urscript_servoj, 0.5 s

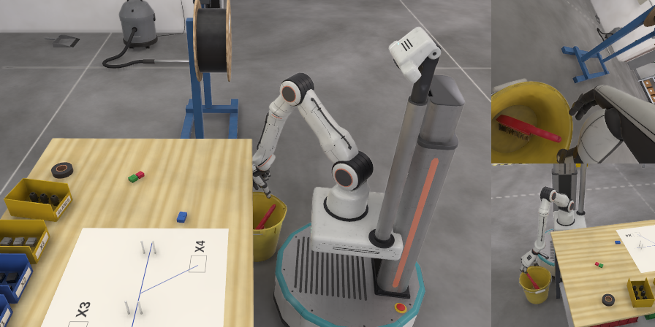R joints 33 43 122 -113 27 111, 417 -334 372, -32 -4 -95, 57 -80 -16, 79, tips 21 16 177, 33 116 178, 9 117 178, -14 57 94, -30 56 85. Torso joints 208. Camera 254 1300 1774, 12 -79 -60, -99 -15 0
servoj([0.5831, 0.7462, 2.1232, -1.9780, 0.4762, 1.9339])
rq_move(107)
set_thumb([0.021, 0.016, 0.177])
set_index([0.033, 0.116, 0.178])
set_middle([0.009, 0.117, 0.178])
set_ring([-0.014, 0.057, 0.094])
set_little([-0.030, 0.056, 0.085])
set_torso([0.208])

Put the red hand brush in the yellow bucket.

servoj([0.5828, 0.7375, 2.1213, -1.9417, 0.4717, 1.8986])
rq_move(106)
set_index([0.033, 0.117, 0.178])
set_middle([0.009, 0.117, 0.177])
set_little([-0.031, 0.056, 0.084])
